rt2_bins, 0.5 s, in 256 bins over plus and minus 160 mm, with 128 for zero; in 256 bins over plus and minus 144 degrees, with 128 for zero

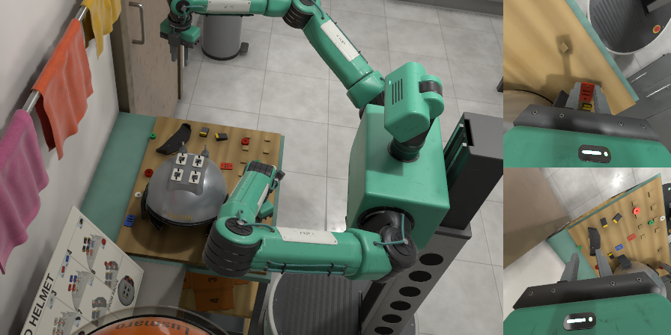R 704 -323 307, -1 1 -100, -96 28 1, 33. L 399 54 64, -1 0 -100, -69 73 0, 25. Base. Camera 388 966 1350, 3 -66 -75, -98 -15 10

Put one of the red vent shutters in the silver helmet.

0 128 128 128 128 128 128 178 157 132 215 128 128 145 203 128 128 128
